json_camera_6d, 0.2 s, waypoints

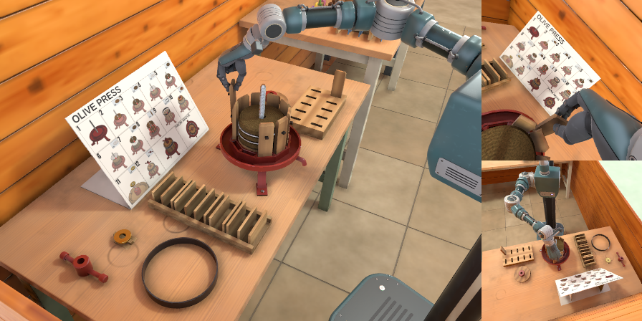R -27 -221 1157, -1 75 66, -98 -14 15, 6, tips 15 34 124, 24 54 126, 7 56 125, -10 43 56, -22 42 51. Base. Camera 838, 1 -75 -67
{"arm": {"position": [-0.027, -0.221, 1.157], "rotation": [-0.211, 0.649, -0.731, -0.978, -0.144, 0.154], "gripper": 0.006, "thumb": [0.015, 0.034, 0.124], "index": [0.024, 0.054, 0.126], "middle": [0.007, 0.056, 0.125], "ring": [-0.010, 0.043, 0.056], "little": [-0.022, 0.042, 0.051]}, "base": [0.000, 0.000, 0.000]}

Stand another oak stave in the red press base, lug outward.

{"arm": {"position": [-0.037, -0.201, 1.135], "rotation": [-0.060, 0.662, -0.747, -0.998, -0.043, 0.042], "gripper": 0.000, "thumb": [0.018, 0.050, 0.119], "index": [0.022, 0.046, 0.123], "middle": [0.006, 0.050, 0.122], "ring": [-0.010, 0.042, 0.056], "little": [-0.022, 0.042, 0.051]}, "base": [0.000, 0.000, 0.000]}
